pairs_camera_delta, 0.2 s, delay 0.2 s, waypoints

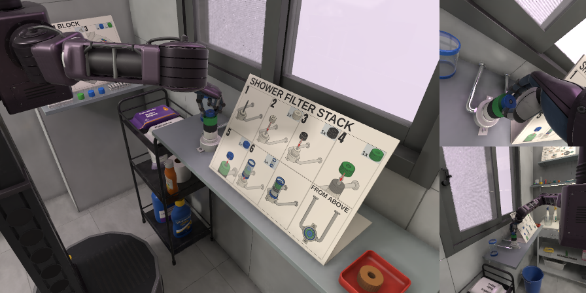R -30 -110 939, -1 80 59, 97 -13 18, 23, tips 12 21 104, 20 56 106, 5 56 105, -9 35 47, -18 35 43. Base. Camera 587, -1 -81 -58

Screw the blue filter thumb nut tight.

position x=-1 y=+0 z=+0 rotation rx=-0.9 ry=+36.9 rz=+26.5 grip=-15 thumb thumb_x=+2 thumb_y=+12 thumb_z=-3 index index_x=-1 index_y=-10 index_z=-2 middle middle_x=+0 middle_y=-6 middle_z=-2 ring ring_x=+1 ring_y=-1 ring_z=+1 little little_x=+1 little_y=-1 little_z=+0 | base forward=+0 left=+1 turn_left=+0.0
